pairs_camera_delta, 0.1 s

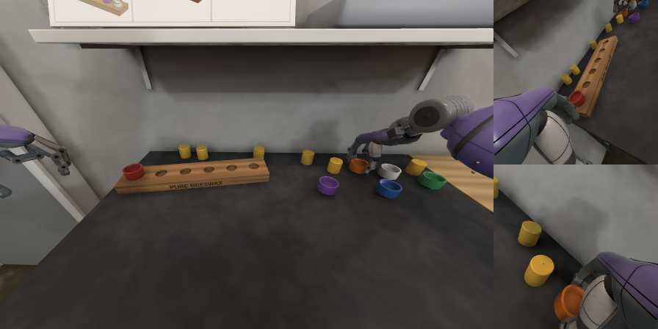R 364 -2 532, 0 82 57, -17 -56 81, 45, tips 15 14 125, 24 75 125, 6 74 125, -10 40 66. L -424 28 329, 0 82 57, -58 46 -67, 67, tips 15 -6 125, 24 -87 125, 6 -88 125, -10 -40 66. Base. Head 0 35. Camera 333, 0 -82 -57

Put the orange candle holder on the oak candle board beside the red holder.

R: position x=+0 y=+0 z=+0 grip=-17 thumb thumb_x=+1 thumb_y=+24 thumb_z=-5 index index_x=-1 index_y=-11 index_z=-2 middle middle_x=+0 middle_y=-9 middle_z=-3 ring ring_x=+0 ring_y=+0 ring_z=-3 | L: grip=+1 thumb thumb_x=+0 thumb_y=+0 thumb_z=+0 index index_x=+0 index_y=+0 index_z=+0 middle middle_x=+0 middle_y=+1 middle_z=+0 ring ring_x=+0 ring_y=+0 ring_z=+0 | base forward=+0 left=+0 turn_left=+0.0
